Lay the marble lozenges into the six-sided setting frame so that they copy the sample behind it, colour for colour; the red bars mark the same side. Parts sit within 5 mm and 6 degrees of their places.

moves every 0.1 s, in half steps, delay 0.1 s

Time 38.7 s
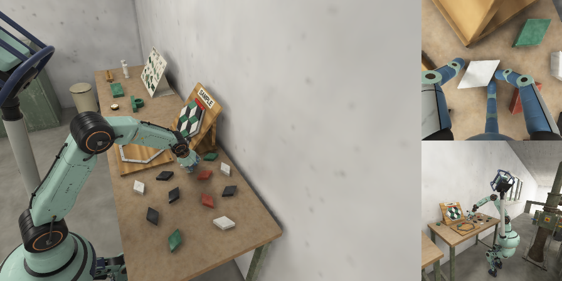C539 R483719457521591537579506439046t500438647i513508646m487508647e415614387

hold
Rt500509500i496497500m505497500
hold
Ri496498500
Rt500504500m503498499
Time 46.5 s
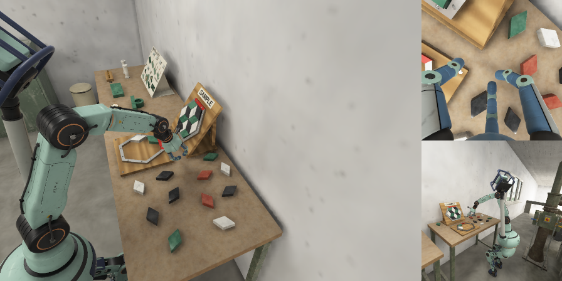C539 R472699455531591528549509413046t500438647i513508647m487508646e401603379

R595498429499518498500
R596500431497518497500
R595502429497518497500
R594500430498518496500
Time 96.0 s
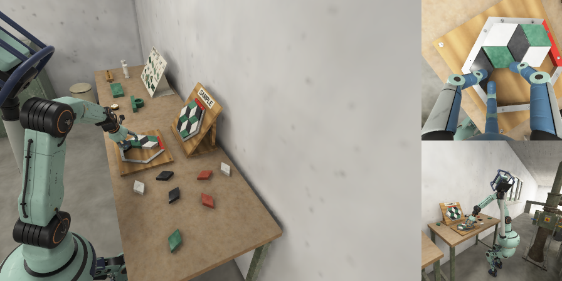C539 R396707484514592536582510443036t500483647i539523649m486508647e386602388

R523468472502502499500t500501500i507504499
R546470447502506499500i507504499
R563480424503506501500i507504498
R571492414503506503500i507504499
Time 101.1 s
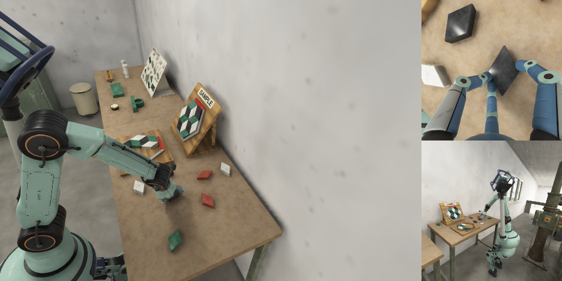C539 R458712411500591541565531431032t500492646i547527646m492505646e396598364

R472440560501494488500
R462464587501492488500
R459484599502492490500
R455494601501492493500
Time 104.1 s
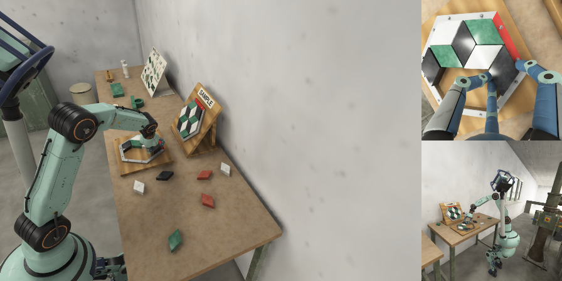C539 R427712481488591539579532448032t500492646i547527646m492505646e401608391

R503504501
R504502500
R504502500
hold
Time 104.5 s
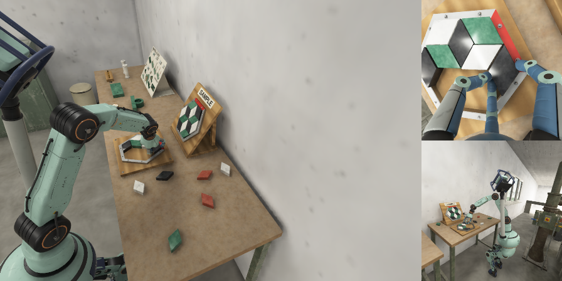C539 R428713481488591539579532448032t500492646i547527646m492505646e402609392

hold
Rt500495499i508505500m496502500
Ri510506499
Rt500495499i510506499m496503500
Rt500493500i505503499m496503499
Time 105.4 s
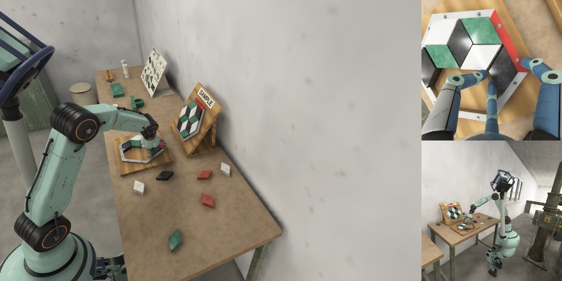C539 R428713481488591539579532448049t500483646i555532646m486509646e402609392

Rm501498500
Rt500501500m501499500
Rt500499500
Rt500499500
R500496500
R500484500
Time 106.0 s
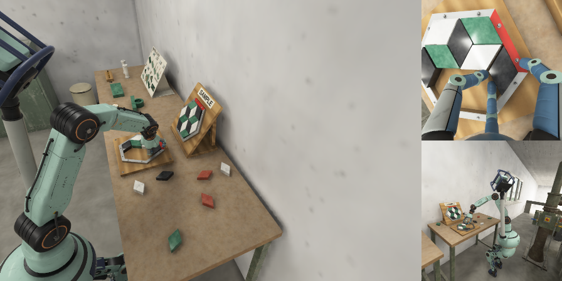C539 R428713481488591539579532448046t500485647i554531647m487508646e402609392

R504468498500502500500
R520450487500508496500
R542438471500514491500
R568452452500518489500
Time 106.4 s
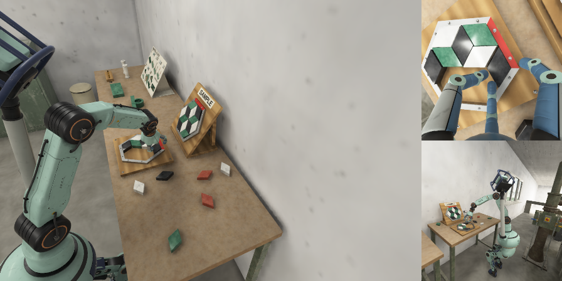C539 R433703478494591540577530444046t500484647i554531647m487508646e399605386

R590474441500518489500
R599490437500520491500
R601498436500520491500
R605500440501518493500
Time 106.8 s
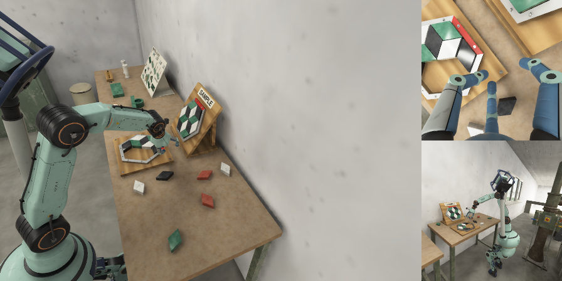C539 R453699465506591540570525434046t500484647i554531647m487508646e401603379

R609500450502518495500
R612502461503518497500
R616502470502518499500
R619502482503518503500
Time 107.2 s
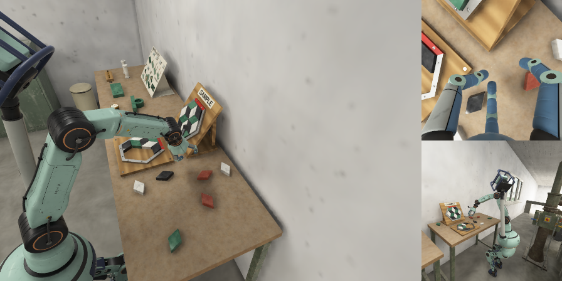C539 R475699456512590541563525426046t500484647i554531647m487508646e406605379

R621502492504518505500
R622504498504516505500
R617506503504514505500
R602516503503514507500
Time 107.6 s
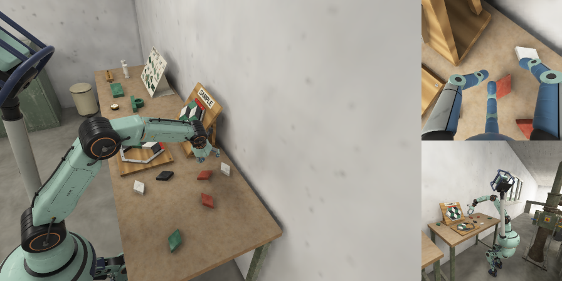C539 R501700455513590542552530420046t500484647i554531647m487508646e421616384

R584526502503512507500
R555532502504508505500
R531532501503506503500
R513522501501504502500
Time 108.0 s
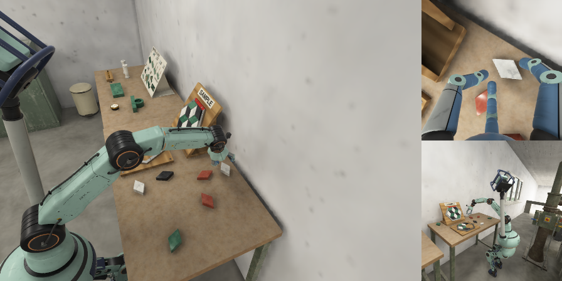C539 R517705455511590543544535417046t500484647i554531647m487508646e435632388

R504512500
R501504502500502500500
hold
R500500500
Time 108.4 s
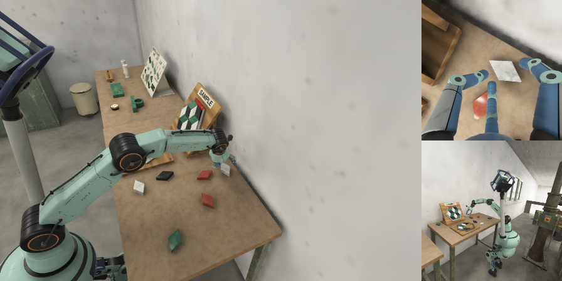C539 R518708455511590543542535416046t500484647i554531647m487508646e436635388

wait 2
R501516502
R501530502502500499500
R501536502
R500534500
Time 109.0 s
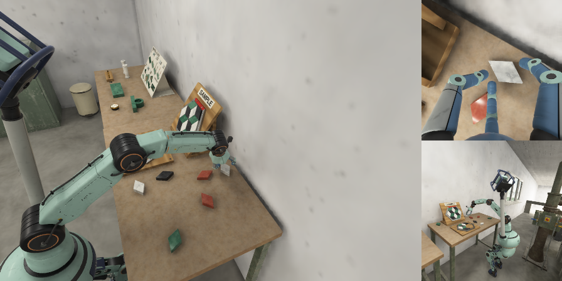C539 R519712456511589543542535416046t500484647i554531647m487508646e437636389

R500528500
R500524500
R500516500
R500510500
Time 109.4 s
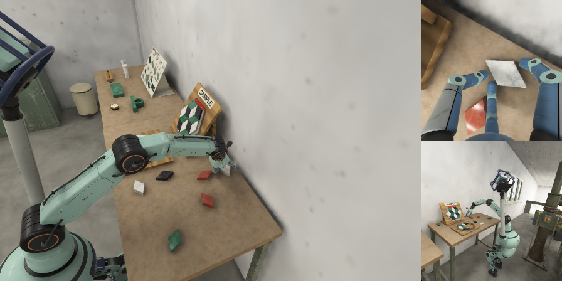C539 R518718456511589544542536417046t500484647i554531647m487508646e438637389

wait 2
Rm499500501
hold
Rt500506500i492496500
Ri491495500m504497500
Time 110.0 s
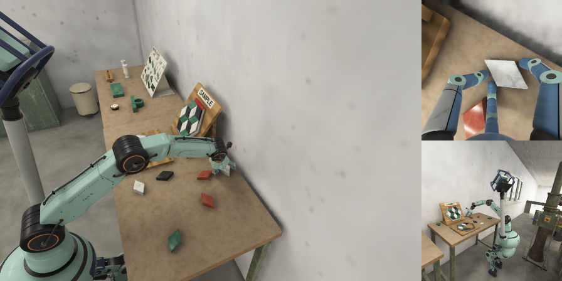C539 R519719456511589544542535417046t500485647i554531647m487508647e438637389

Ri492495500
Ri492495500m504497500
Ri490494500m503498500
Rt500502499m504499500
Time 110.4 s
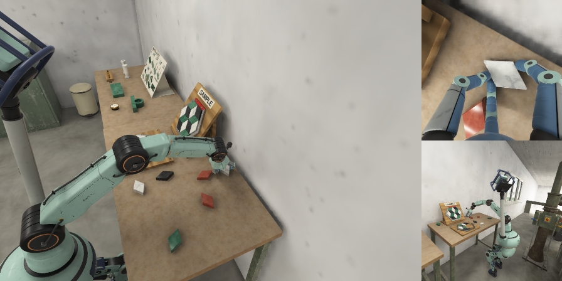C539 R519719456511589544542535417035t500489647i547527647m490505647e438637389

Rt500503498i491494499m505499498
Rt500504497i491494499m506500497
Rt500504497m506501497
Rt500505497m506503497
hold
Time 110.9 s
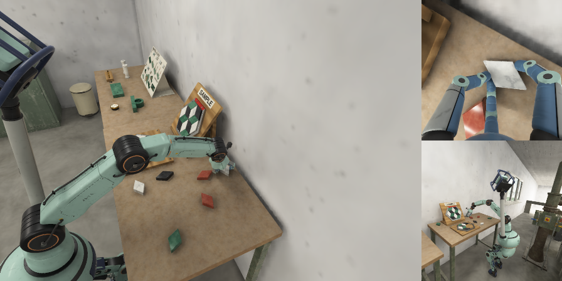C539 R519719456511589544542535417033t500490646i546527646m491504647e438637389

hold
hold
R500488500
R500472500499498498500
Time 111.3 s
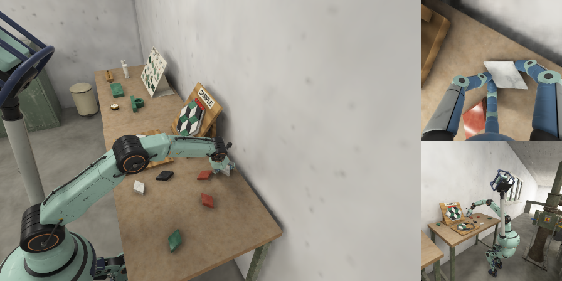C539 R519719456511589544542535417033t500491645i547527646m492506646e438638389

R496456500497482488500
R491450500492462477500
R479448498488448468500
R466452498486440463500
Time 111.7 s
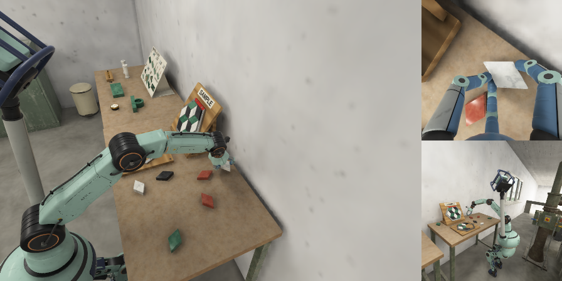C539 R518711456513589543557529423033t500491645i547527646m492506646e436633388

R455462496483436462500
R447472495481436462500
R443480495481436462500
R440486494480436465500
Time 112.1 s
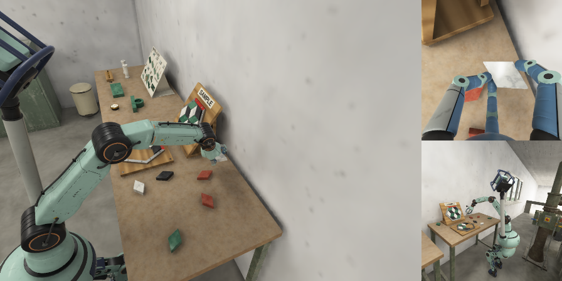C539 R507702455520590539593496462033t500491645i547527646m492506646e423619385

R438492494476436465500
R441496495476436467500
R439498496475436467500
R438498494473436468500
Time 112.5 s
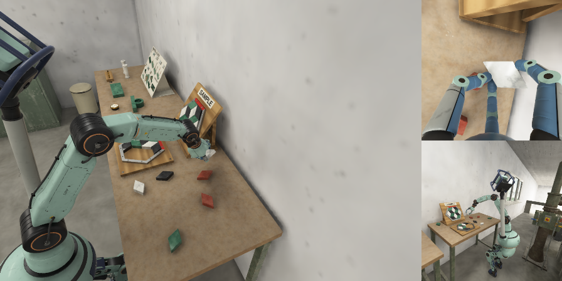C539 R496700453525590536595471506033t500491645i547527646m492506646e415612383

R439498496472436471500
R439500496472436471500
R439500501471436474500
R438498503469436474500
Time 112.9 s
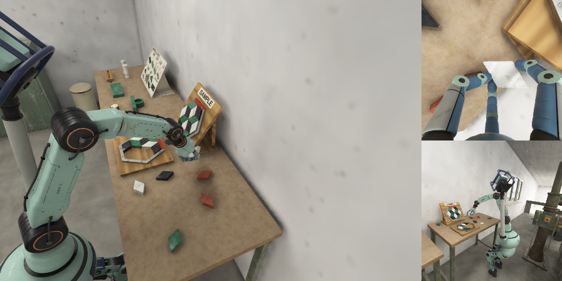C539 R481701452531590530566457562033t500491645i547526646m492506646e404605379

R439498505467436475500
R440500509468438477500
R439500512466436478500
R440500513464436479500
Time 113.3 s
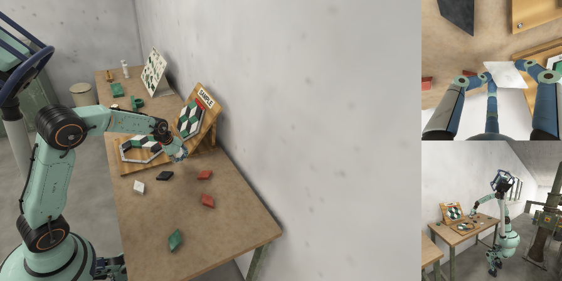C539 R468700454535591524519468593033t500491645i548526646m492506646e398602378

R442498517465436480500
R443500519464438483500
R444500523463438486500
R443500525463436486500
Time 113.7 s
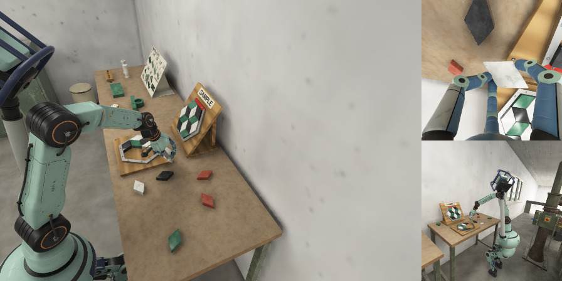C539 R456700457538591518474492596033t500492645i548526646m492506646e396601379

R444500527461436487500
R447500528460438489500
R448500530461438491500
R448500530459436492500
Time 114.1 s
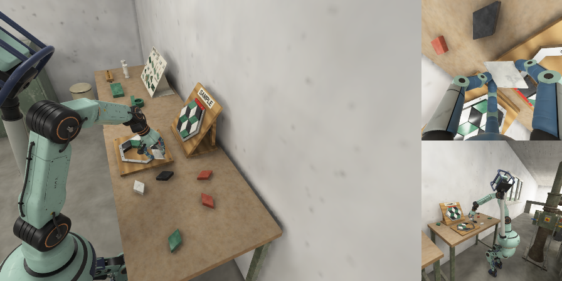C539 R443700463541591509429526566033t500492645i548526646m492506646e393603385

R447502528458436494500
R445504529459436496500
R447506528457438497500
R449508529458440499500
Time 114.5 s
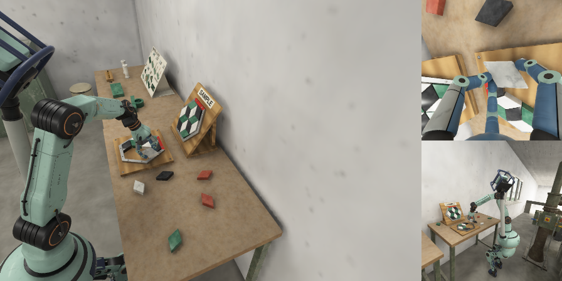C539 R433701468542591501411541521033t500492645i548527646m492506646e391605391

R457514526463444501500
R465518520468452501500
R477518512475464502500
R487518506481474502500
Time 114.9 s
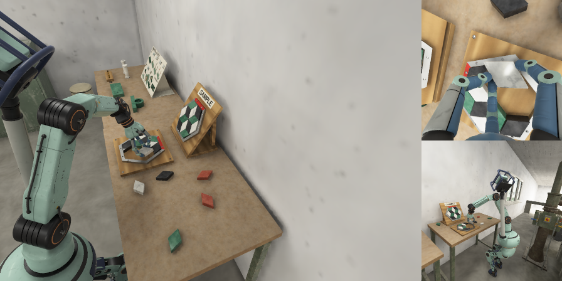C539 R422704474544590492414539467033t500492645i547527646m492506646e388610402

R495512502490484502500
R498506501496494502500
R500502500498498501500
hold
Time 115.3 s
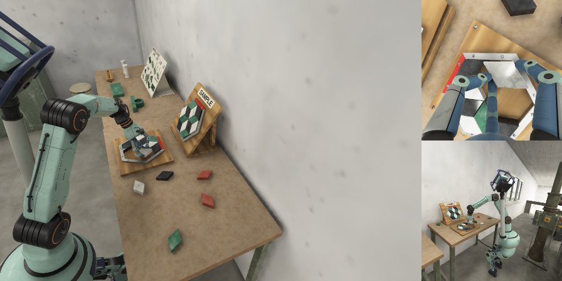C539 R421706474543590491417535456033t500492645i547527646m492506646e388611403

hold
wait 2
R501502502498504501500
R503506501496506502500
R503508501498506501500
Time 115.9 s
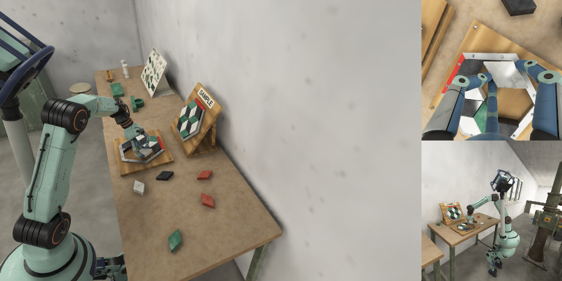C539 R421707474543590490417535457033t500492645i547527646m492506646e388611404

R503508501498504501500
R502510499
R500514500
R500516500
